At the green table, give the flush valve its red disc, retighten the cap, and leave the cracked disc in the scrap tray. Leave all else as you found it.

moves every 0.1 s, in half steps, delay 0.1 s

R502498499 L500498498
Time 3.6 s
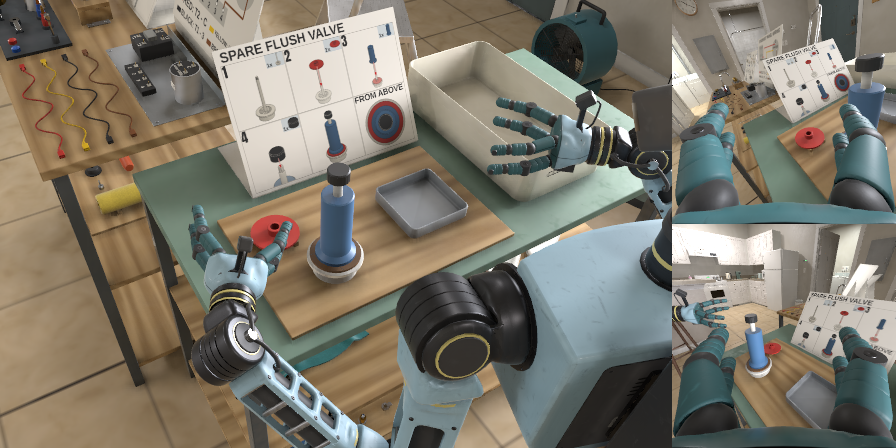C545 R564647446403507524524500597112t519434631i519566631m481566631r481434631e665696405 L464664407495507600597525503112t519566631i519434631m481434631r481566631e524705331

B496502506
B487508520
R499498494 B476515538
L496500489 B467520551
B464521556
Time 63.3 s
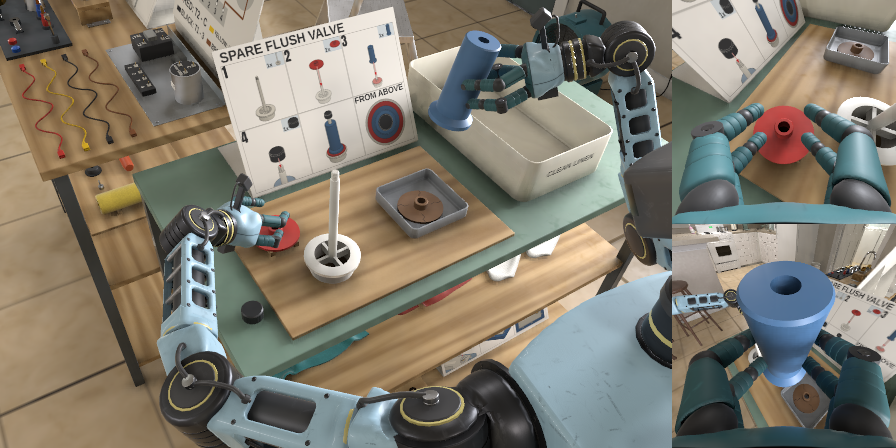C545 R551629455408537512513500599047t519469630i519533631m481528630r481474630e631673420 L469701450546554570584500445041t518528631i519472631m481472631r481528631e465664338

Ri499457481m499465486r499534486 L516516518t500496499i500506499m500506499r500494499
Ri499457481m499465486r499534486 L511508513t500499500i500501500m500501500r500499500
Ri499457481m499465486r499534486 Lt500496499i500505499m500506499r500495499
Ri499458480m499465485r499534485 Lt500500501i500500501m500499500r500501500
Ri499458480m499465485r499534485 Lt501500500
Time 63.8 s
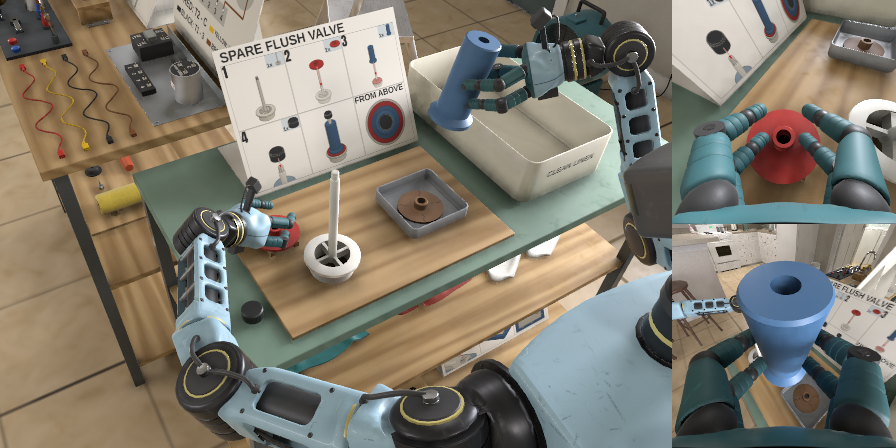C545 R551629455408537512513500599047t519469630i519533631m481528630r481474630e631673420 L472705454546554570584500445035t518526631i519474631m481475631r481525631e467665341

Ri499458481m499465486r499534486 Lt500496500i500504500m500504500r500497500
Ri499457480m499465485r499534485 L502498499t500495500i500505500m500504501r500496501
Ri499457480m499465485r499534485 Lt500495500i500505500
Ri499457480m499465485r499534485 Lt500495500i500505500m500504500r500496500
Ri499458481m499465486r499534486 Lt500499500i500502500m500502500r500499500
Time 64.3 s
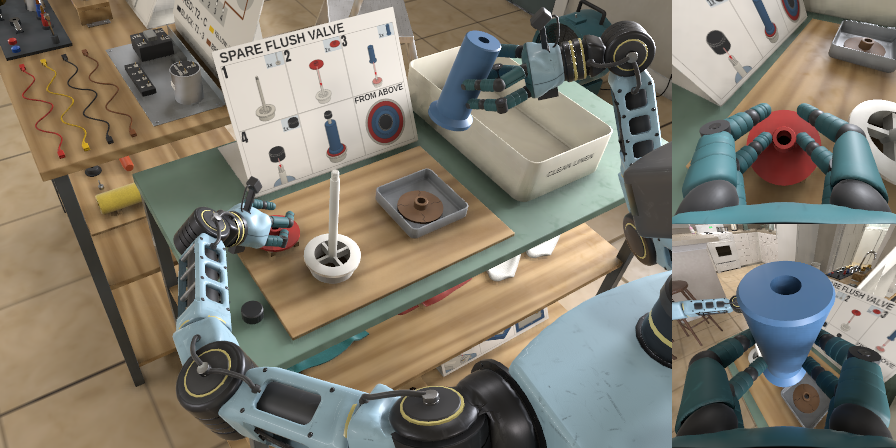C545 R551629455408537512513500599047t519469630i519533631m481528630r481474630e631673420 L472705454546554570584500445025t519521631i519479631m481479631r481522631e467665341

Ri499458481m499465486r499534486 Lt500496499i500506498m500507498r500494498
Ri499457480m499465485r499534485 Lt500494498i500510497m500512496r500489497
Ri499457480m499465485r499534485 Lt500493497i500511496m500514495r500487496
Ri499457480m499465485r499534485
Ri499457480m499465485r499534485 Lt500498499i500504498m500511496
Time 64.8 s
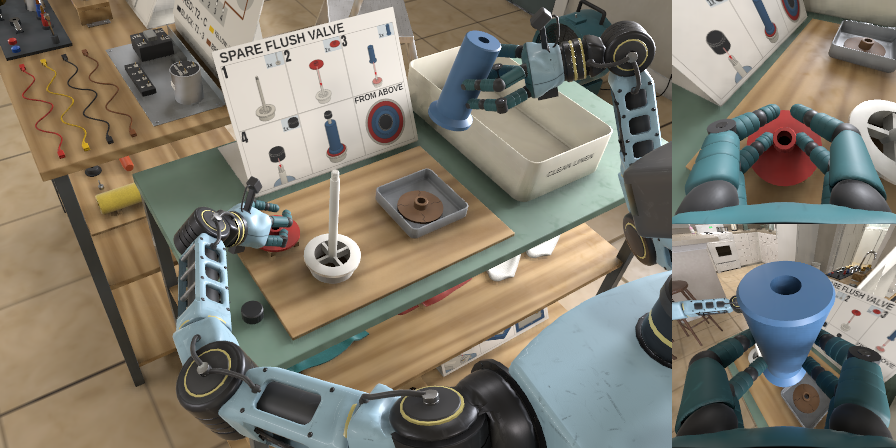C545 R551629455408537512513500599047t519469630i519533631m481528630r481474630e631673420 L472705454546554570584500445008t519513629i519490628m481481631r481520631e467665341

Ri499457480m499465485r499534485 Lt500505502i500492503m500501500r500497500
Ri499457480m499465485r499534485 Lt500505503m500501501r500496500
Ri499457480m498465485r498534485
Ri499457480m498465485r498534485 L500488498t500502501m500503500r500495500
Ri499457480m498465485r498534485 L500468498m500504499r500494499
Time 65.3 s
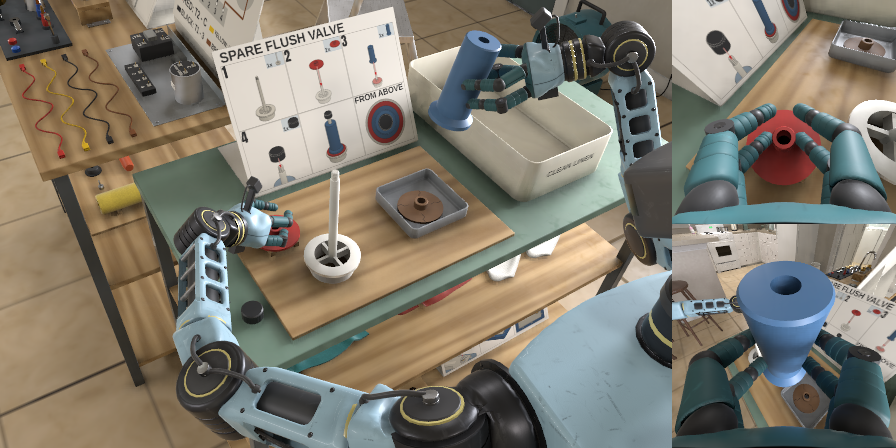C545 R551629455408537512513500599047t519469630i519533631m481528630r481474630e631673420 L472704454546554570584500445018t519517631i519483631m481479632r481520632e467665341

Ri499457480m498465485r498534485 L503438495m500505499
Ri499457480m498465485r498534485 L506406491500498500500m500506499r500494499e477458486
Ri498457480m498465485r498534485 L511384486e472446479
Ri498457480m498465485r498534485 L514368483500496500500m500507498r500493498e472442479
Ri498457480m498465485r498534485 L519362480m500507498
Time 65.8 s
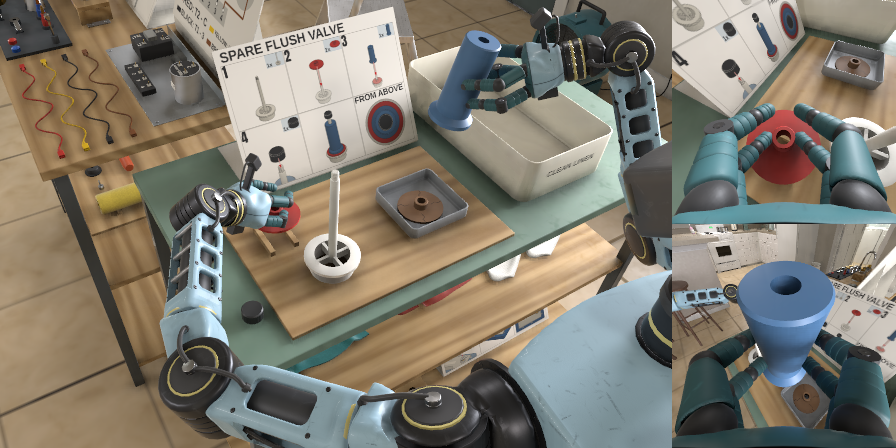C545 R551629455408537512513500599047t519469630i519533631m481528630r481474630e631673420 L473689453545554571584500446019t519518631i519483631m481480632r481520632e463659339

Ri498457480m498465485r498534485 L524358477500496500500m500508497
Ri498457480m498465485r498534485 L531358472500496500500r500492497
Ri498457480m498465485r498534485 L538360470500496500500m500508497
Ri498457480m498465485r498534485 L549368464500496500500m500509497
Ri498457480m498465485r498534485 L565378458500496500500r500491497
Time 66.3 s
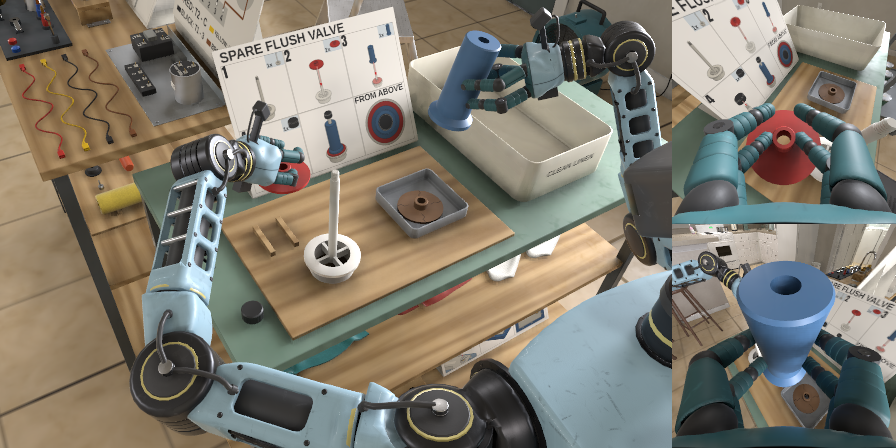C545 R551629455408537512513500599047t519469630i519533631m481528630r481474630e631673420 L478660448542554572586500449019t519518631i519483631m481480632r481520632e459648333

Ri498457480m498465485r498534485 L583404452500496500500
Ri498457480m498465485r498534485 L599440445500496498500m500510497r500490496
Ri498457480m498465485r498534485 L596478451500496498500
Ri498457480m498465485r498534485 L575508462
Ri498457480m498465485r498534485 L547520476m500511497r500489496
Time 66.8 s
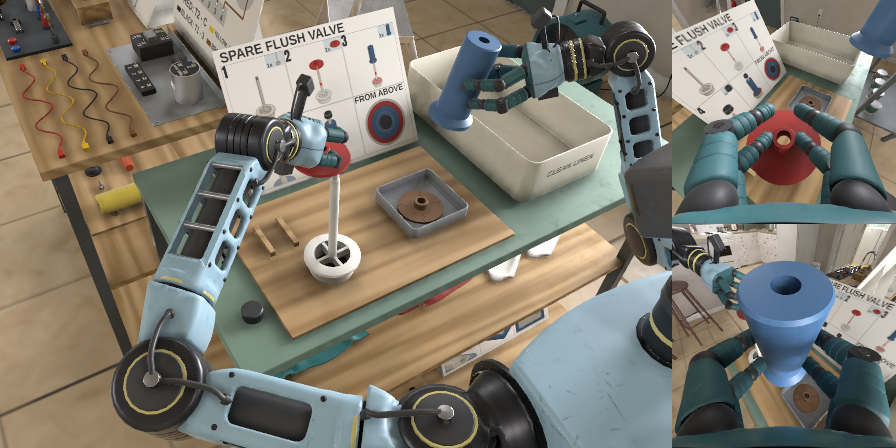C545 R551629455408537512513500599047t519469630i519533631m481528630r481474630e631673420 L495646438539554574588501453019t519518631i519483631m481480631r481519631e457641328

Ri498457480m498465485r498534485 L524518487
Ri498457480m498465485r498534485
Ri498457480m498465485r498534485 Lm500512496r500488496
Ri498457480m498465485r498534485
Ri498457480m498465485r498534485 Lm500513496
Ri498457480m498465485r498534485 L500500498r500487496
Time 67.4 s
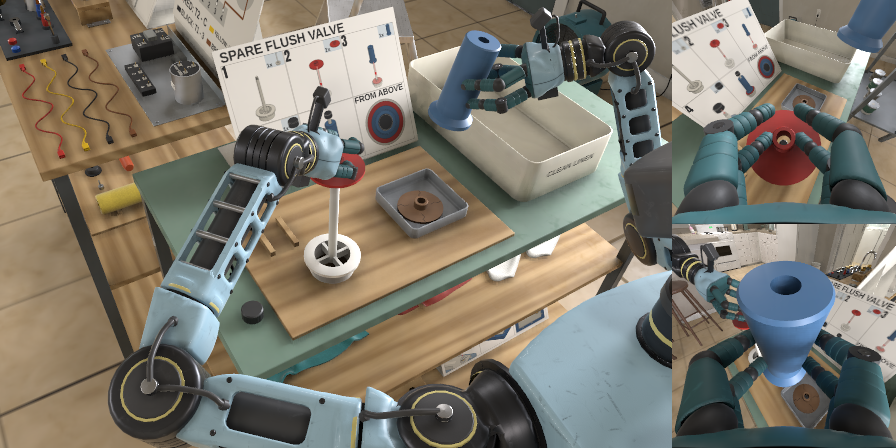C545 R551629455408537512513500599047t519469630i519533631m481528630r481474630e631673420 L499648436540554574588500453019t519518631i519483631m481481631r481519631e456642326

Ri498457480m498465485r498534485 L500506498
Ri498457480m498465485r498534485 L501514496m500513496
Ri498457480m498465485r498534485 L501524496502500500500m500514496r500486496
Ri498457480m498465485r498534485 L501530496
Ri498457480m498465485r498534485 L500532498m500514495
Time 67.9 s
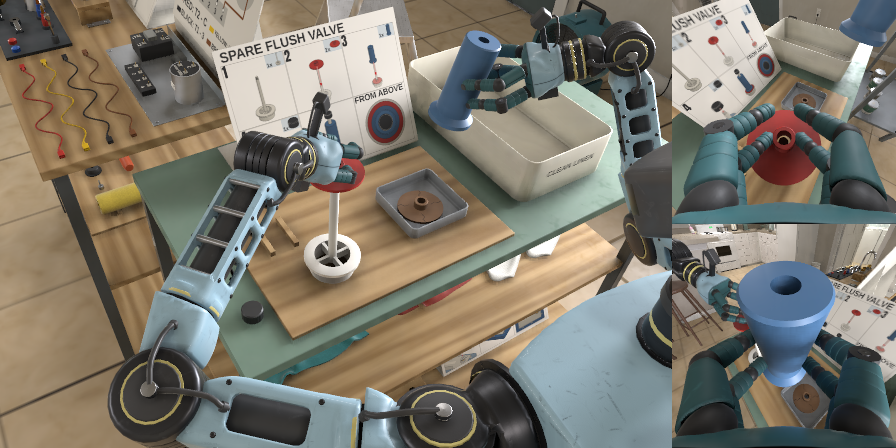C545 R551629455408537512513500599047t519469630i519533631m481528630r481474630e631673420 L499651436540554574588500453019t519518631i519483631m481481632r481520631e456642325

Ri498457480m498465485r498534485 L500534498r500485495
Ri498457480m498465485r498534485 L502542499500498500500
Ri498457480m498465485r498534485 L502554499m500515495r500484495e498510489
Ri498457480m498465485r498534485 L502572499
Ri498457480m498465485r498534485 L501586496500498500500r500484494
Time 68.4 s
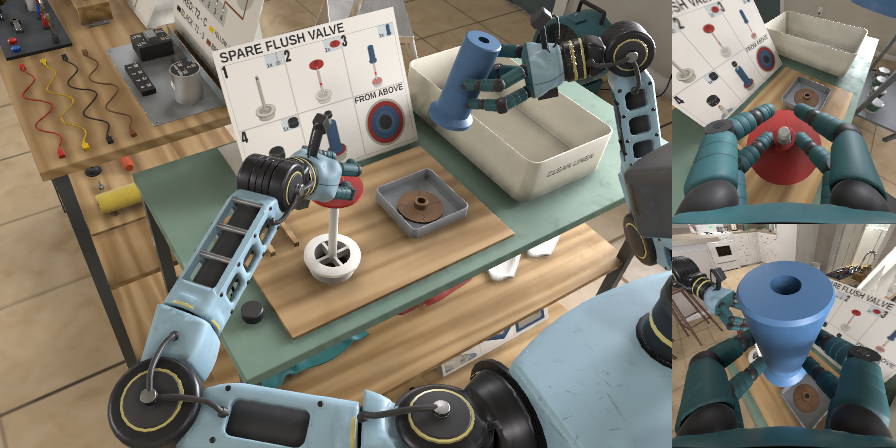C545 R551629455408537512513500599047t519469630i519533631m481528630r481474630e631673420 L499660437539554575589500453019t519518631i519483631m481481632r481520632e456645323

Ri498457480m498465485r498534485 L501596496500496500500r500483494
Ri498457480m498465485r498534485 L501600496m500515494
Ri498457480m498465485r498534485 L502600499500496500500m500516494
Ri498457480m498465485r498534485 L502600499500496500500r500482493
Rt500526491i498457480m498465485r498534485 L503596497500496500500
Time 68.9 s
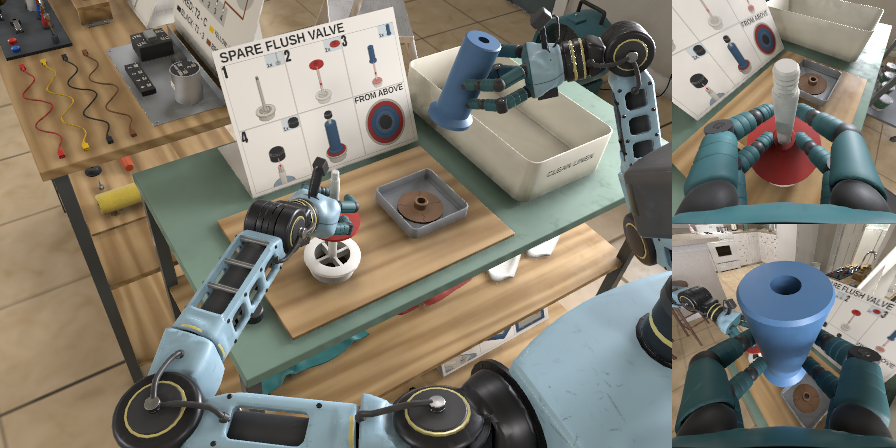C545 R551629455408537512513500599047t519469630i519533631m481528630r481474630e631673420 L499681437538553576589500455019t519518631i519483631m481481631r481519632e456650321

Ri498457480m498465485r498534485 L501590496500496500500
Ri498457480m498465485r498534485 L501572496
Ri498457480m498465485r498534485 L501554496t500501500i500498500
Ri498457480m498465485r498534485 L503534497
Ri498457480m498465485r498534485 L502520499t500504500i500496500m500513494r500485493
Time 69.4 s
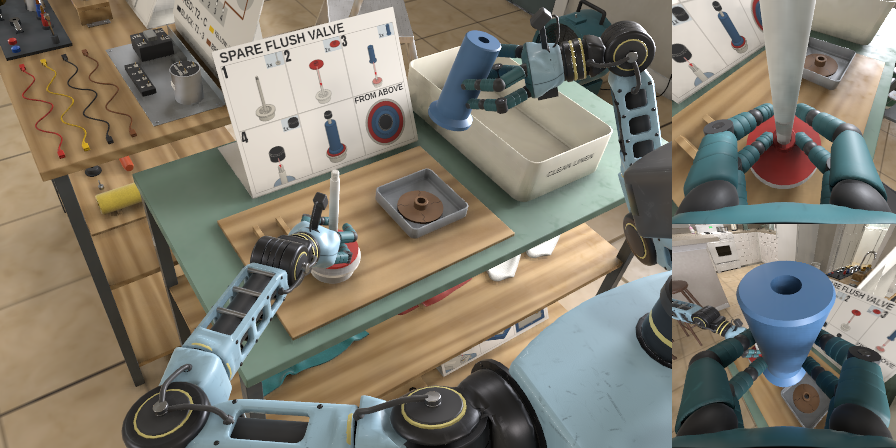C545 R551629455408537512513500599047t519469630i519533631m481528630r481474630e631673420 L499697436536553576590500457020t519518631i519482631m481481631r481519632e457656321

Ri498457480m498465485r498534485 Lt500503500m500512494
Ri498457480m498465485r498534485 L500504498r500486493
Ri498457480m498465485r498534485 Lm500512495
Ri498457480m498465485r498534485 Lt500503500i500497500m500509496r500490495
Ri498457480m498465485r498534485 Lr500491495
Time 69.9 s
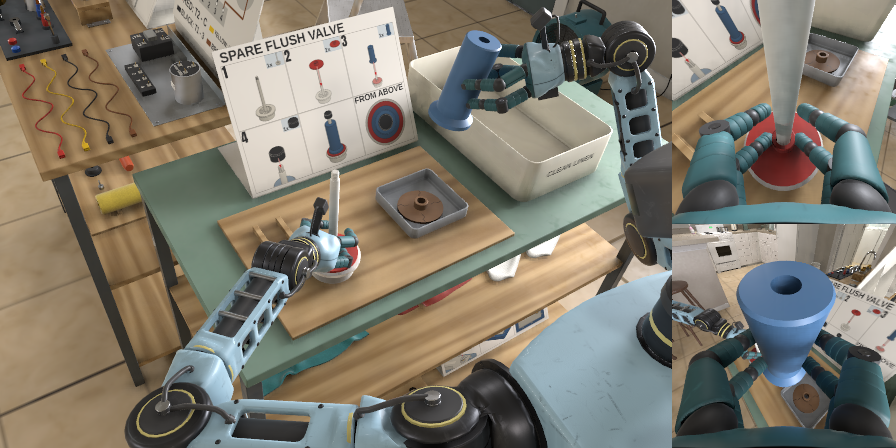C545 R551629455408537512513500599047t519469630i519533631m481528630r481474630e631673420 L499699437536553576590500457026t519521631i519479631m481480630r481519630e458657322

Ri498457480m498465485r498534485 Lm500508496r500492496
Ri498457480m498465485r498534485 Lm500507497r500492497
Ri498457480m498465485r498534485 Lt500503500i500497500m500504498r500496498
Ri498457480m498465485r498534485 Lm500502499r500497499
Ri498457480m498465485r498534485 L502500499m500501499r500498499
